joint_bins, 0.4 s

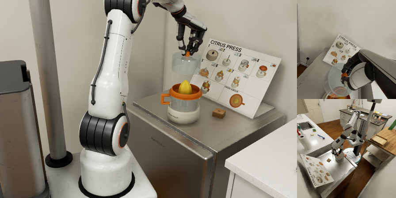R joints -47 18 81 -43 61 31, 572 457 287, 1 2 -100, 98 18 1, 10, tips 22 50 176, 34 80 178, 9 82 178, -14 61 80, -31 59 72. Torso joints 505. Base. Camera -122 -727 706, 35 83 -44, 92 -38 2

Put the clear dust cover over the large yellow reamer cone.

137 85 183 135 111 130 0 128 128 128 128 128 128 128 128 128 128 128 128 128 128 128 128 128 128 128
